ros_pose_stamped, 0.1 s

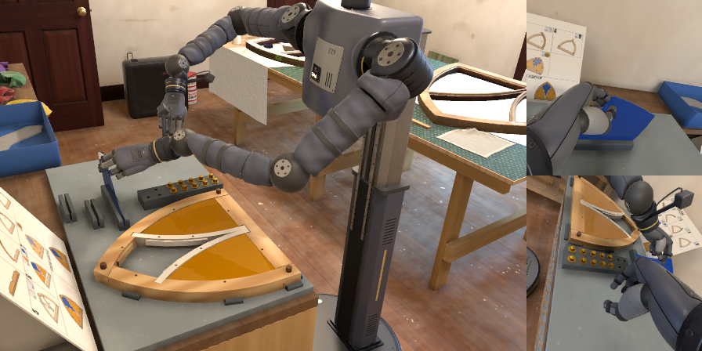R 424 -310 140, 2 3 -100, 45 89 3, 12, tips 15 27 124, 15 65 125, 6 44 74, -10 40 66, -22 39 60. L 638 -203 144, 36 -71 -60, -93 -31 -19, 0, tips 17 -64 113, 20 -72 126, 4 -73 126, -10 -40 67, -22 -39 60. Base. Camera 793 1037 761, -39 -79 -47, -91 42 3
right_pose: {position: {x: 0.4240, y: -0.3096, z: 0.1404}, orientation: {x: 0.230, y: 0.973, z: 0.016, w: 0.005}}
right_gripper: {position: 0.0119}
right_thumb: {thumb_x: 0.0146, thumb_y: 0.0275, thumb_z: 0.1244}
right_index: {index_x: 0.0153, index_y: 0.0653, index_z: 0.1253}
right_middle: {middle_x: 0.0063, middle_y: 0.0436, middle_z: 0.0745}
right_ring: {ring_x: -0.0101, ring_y: 0.0403, ring_z: 0.0660}
right_little: {little_x: -0.0216, little_y: 0.0390, little_z: 0.0597}
left_pose: {position: {x: 0.6384, y: -0.2026, z: 0.1443}, orientation: {x: 0.700, y: -0.555, z: 0.408, w: 0.186}}
left_gripper: {position: 0.0000}
left_thumb: {thumb_x: 0.0175, thumb_y: -0.0635, thumb_z: 0.1125}
left_index: {index_x: 0.0199, index_y: -0.0721, index_z: 0.1256}
left_middle: {middle_x: 0.0037, middle_y: -0.0728, middle_z: 0.1262}
left_ring: {ring_x: -0.0098, ring_y: -0.0402, ring_z: 0.0666}
left_little: {little_x: -0.0217, little_y: -0.0393, little_z: 0.0596}
base: {forward: 0.0000, left: 0.0000, turn_left: 0.000}

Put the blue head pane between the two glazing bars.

right_pose: {position: {x: 0.4230, y: -0.3094, z: 0.1405}, orientation: {x: 0.230, y: 0.973, z: 0.016, w: 0.005}}
right_gripper: {position: 0.0122}
right_thumb: {thumb_x: 0.0146, thumb_y: 0.0274, thumb_z: 0.1244}
right_index: {index_x: 0.0149, index_y: 0.0659, index_z: 0.1253}
right_middle: {middle_x: 0.0063, middle_y: 0.0435, middle_z: 0.0742}
right_little: {little_x: -0.0216, little_y: 0.0390, little_z: 0.0595}
left_pose: {position: {x: 0.6381, y: -0.2070, z: 0.1747}, orientation: {x: 0.694, y: -0.560, z: 0.413, w: 0.187}}
left_thumb: {thumb_x: 0.0243, thumb_y: -0.0825, thumb_z: 0.0951}
left_index: {index_x: 0.0204, index_y: -0.0569, index_z: 0.1221}
left_middle: {middle_x: 0.0040, middle_y: -0.0692, middle_z: 0.1253}
left_ring: {ring_x: -0.0099, ring_y: -0.0406, ring_z: 0.0663}
left_little: {little_x: -0.0212, little_y: -0.0392, little_z: 0.0589}
